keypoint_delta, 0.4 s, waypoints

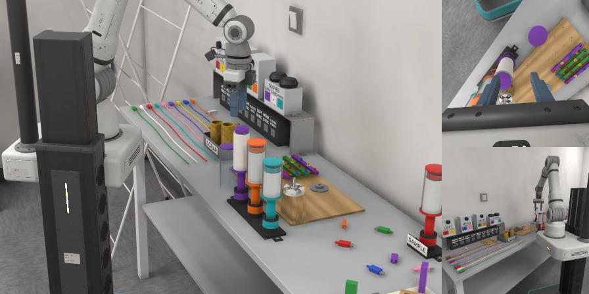R 49 644 1938, 0 100 0, 38 0 92, 52. Base. Camera 919, 0 36 93, 100 0 0

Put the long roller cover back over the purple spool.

R478550574492501480508501519 B500500500
